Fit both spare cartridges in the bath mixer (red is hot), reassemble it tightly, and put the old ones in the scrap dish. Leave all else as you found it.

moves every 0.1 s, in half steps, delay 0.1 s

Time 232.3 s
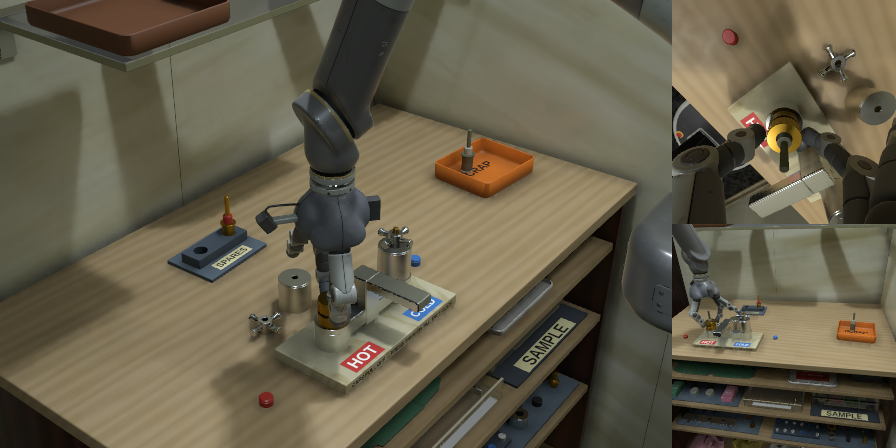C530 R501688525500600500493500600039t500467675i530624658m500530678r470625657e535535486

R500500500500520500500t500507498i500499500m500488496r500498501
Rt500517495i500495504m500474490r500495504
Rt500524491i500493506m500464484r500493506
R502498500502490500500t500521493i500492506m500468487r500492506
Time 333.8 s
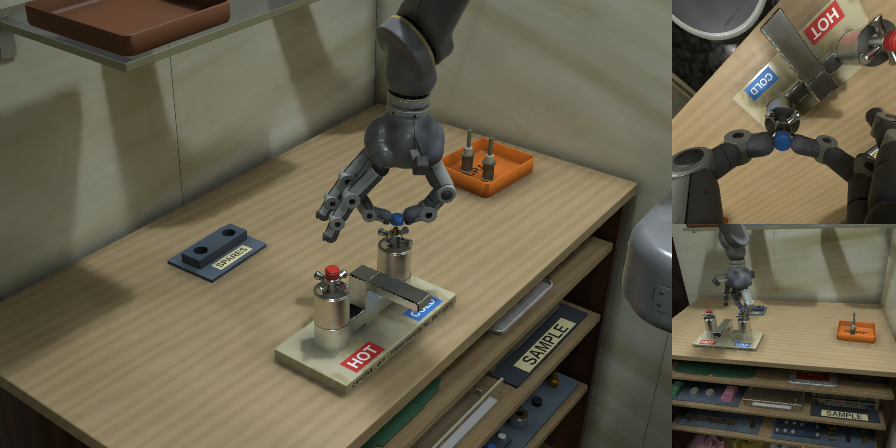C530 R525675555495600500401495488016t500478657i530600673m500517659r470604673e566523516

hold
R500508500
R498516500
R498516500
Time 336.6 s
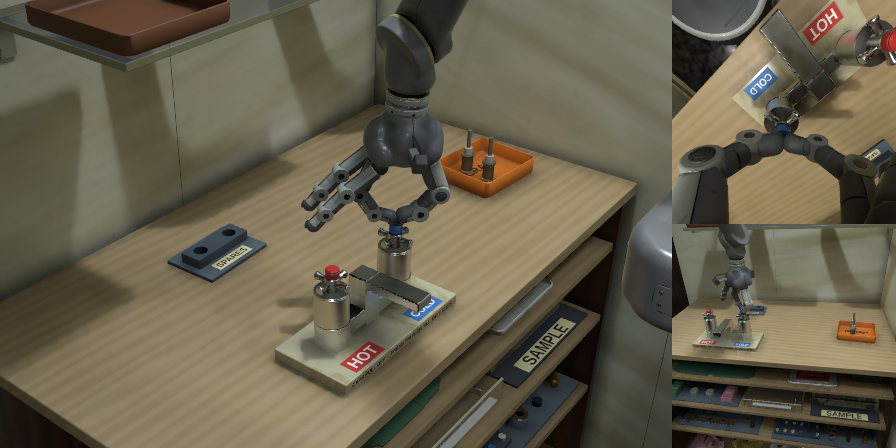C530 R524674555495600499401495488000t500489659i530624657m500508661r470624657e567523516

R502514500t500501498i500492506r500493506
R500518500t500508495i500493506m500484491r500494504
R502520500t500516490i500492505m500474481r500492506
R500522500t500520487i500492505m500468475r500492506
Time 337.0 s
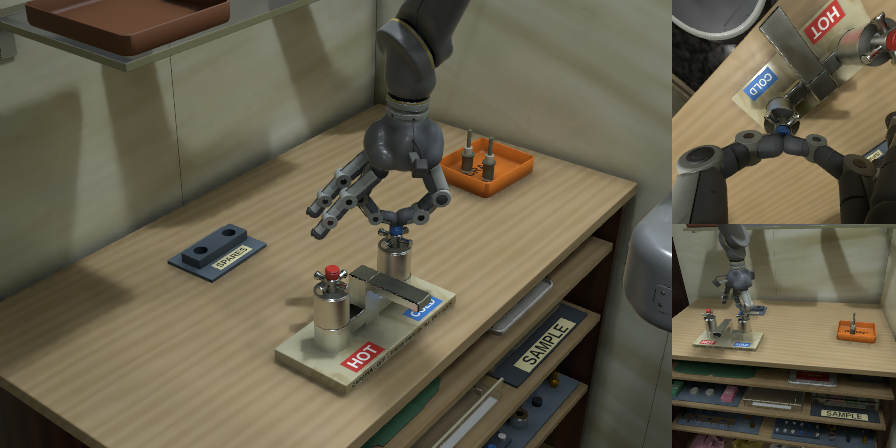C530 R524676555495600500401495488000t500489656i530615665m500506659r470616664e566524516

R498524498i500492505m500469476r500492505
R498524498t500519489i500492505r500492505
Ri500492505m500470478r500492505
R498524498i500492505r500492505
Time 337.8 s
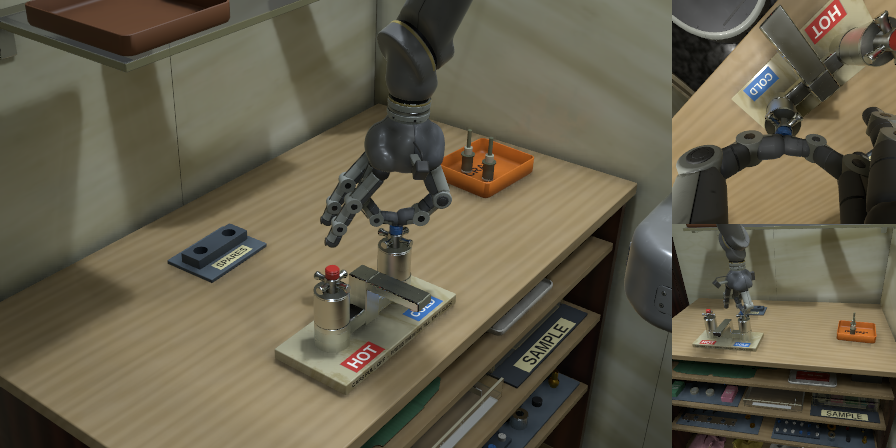C530 R525676555494600500401494488000t500490654i530597676m500506657r470597675e566524517

R501482494500500498500t500518490m500470479
R512446482499500496500t500508497i500506496m500482490r500506497
R524414470501500494500t500487507i500516491m500510505r500520489
R531414465501500494500t500474510i500520488m500532510r500519489
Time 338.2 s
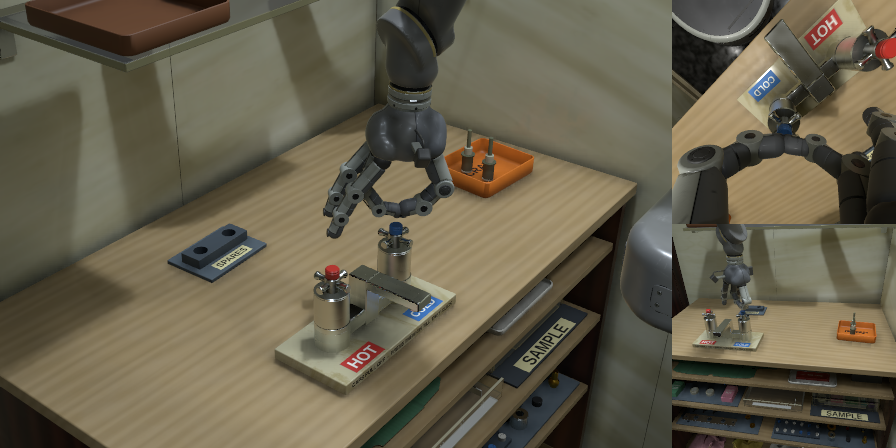C530 R526668552496600500401496488000t500489656i530600674m500506659r470599674e567520513

R529432465499500494500t500473509i500518488m500534509r500518488
R523456475t500477506i500510492r500513490
R516474484i500506494
R507488493t500493501i500505496r500504496
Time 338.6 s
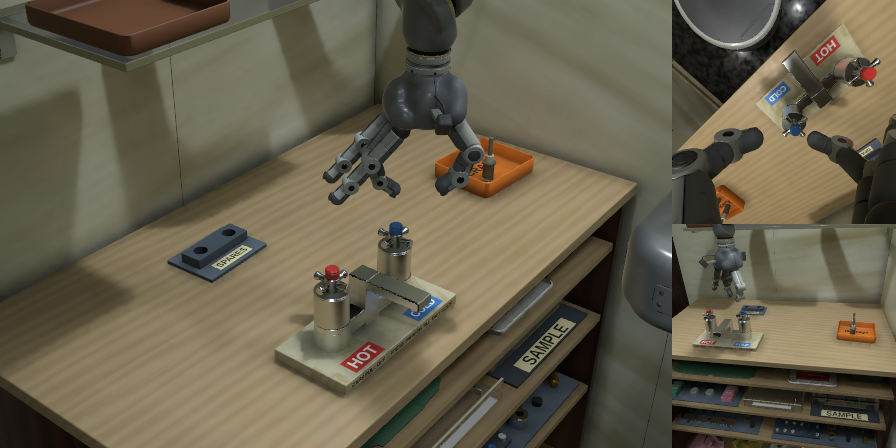C530 R532655546499600500401499488052t500462666i530619662m500538669r470622659e574508502

R502496498
Ri500503497r500503498
Ri500505496r500503497
Rt500500499
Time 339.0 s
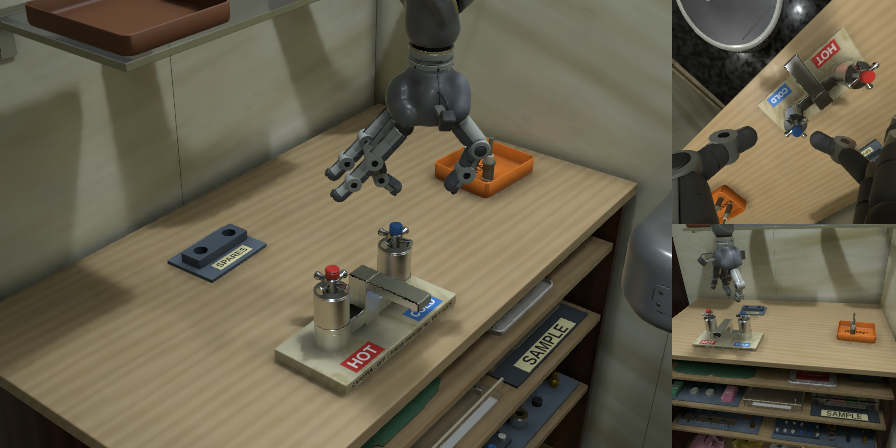C530 R533654545500600500401500488059t500457668i530620661m500540669r470623658e575507501

hold
hold
hold
hold
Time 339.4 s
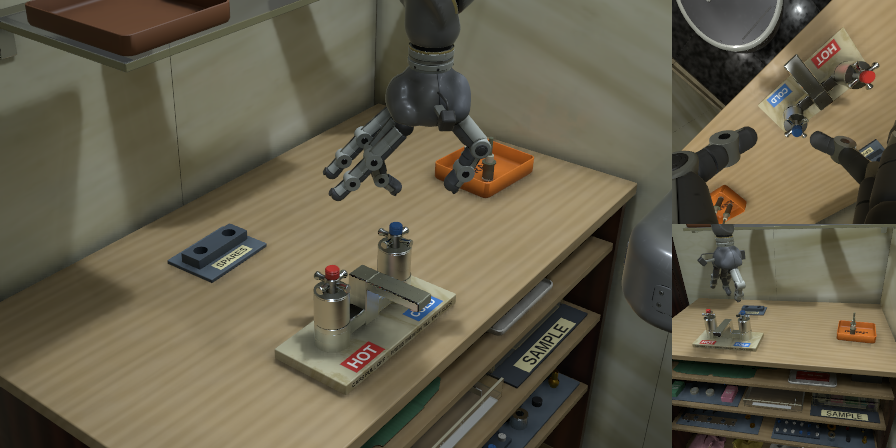C530 R533654545500600500401500488059t500458667i530623658m500540669r470624657e575507501

hold
hold
hold
hold
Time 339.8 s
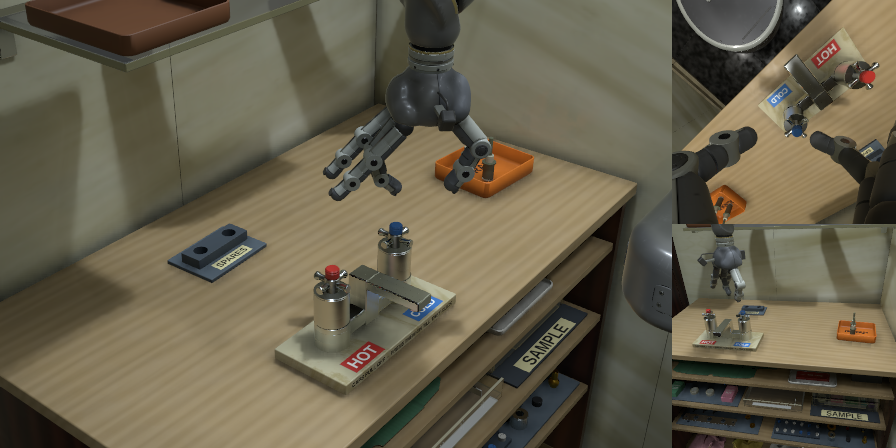C530 R533654545500600500401500488059t500458667i530623658m500540669r470625657e575507501

done
